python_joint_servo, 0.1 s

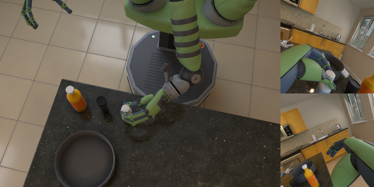R joints 76 -10 6 143 90 68 -92, 378 -451 232, 63 61 -49, 77 -58 27, 118, tips 15 -28 141, 23 110 144, 6 110 144. L joints -68 67 -62 120 152 66 -77, 619 -127 126, 15 -84 -53, -97 -3 -24, 24, tips 16 -23 148, 23 -64 144, 6 -60 143. Torso joints 506. Camera 900 -5 1033, -35 -9 -93, -22 98 -1
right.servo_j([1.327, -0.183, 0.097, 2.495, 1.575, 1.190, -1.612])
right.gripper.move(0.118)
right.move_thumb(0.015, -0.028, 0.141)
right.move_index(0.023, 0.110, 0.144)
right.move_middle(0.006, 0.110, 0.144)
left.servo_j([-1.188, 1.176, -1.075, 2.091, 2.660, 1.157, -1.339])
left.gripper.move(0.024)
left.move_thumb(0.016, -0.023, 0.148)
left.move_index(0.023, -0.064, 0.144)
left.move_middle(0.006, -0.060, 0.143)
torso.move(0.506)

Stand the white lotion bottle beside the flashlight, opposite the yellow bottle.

left.servo_j([-1.174, 1.213, -1.050, 2.132, 2.705, 1.210, -1.378])
left.gripper.move(0.009)
left.move_thumb(0.017, -0.034, 0.147)
left.move_index(0.022, -0.053, 0.141)
left.move_middle(0.006, -0.057, 0.142)
